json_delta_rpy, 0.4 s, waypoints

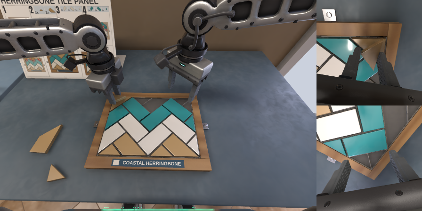R 404 -72 99, -3 5 -100, 71 70 1, 70. L 415 149 61, 0 0 -100, 97 -24 0, 30. Base. Head 0 53. Camera 115 0 405, 61 0 -80, 0 -100 0

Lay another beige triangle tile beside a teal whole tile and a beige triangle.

{"right": {"position": {"x": -3.6, "y": -36.8, "z": -0.5}, "rotation": {"roll": -2.8, "pitch": -1.7, "yaw": 0.2}}, "left": {"position": {"x": 13.5, "y": -82.5, "z": -8.2}, "rotation": {"roll": 0.1, "pitch": -0.4, "yaw": 11.9}, "grip": 0.00}, "base": {"forward": 0.0, "left": 0.1, "turn_left": 0.0}}
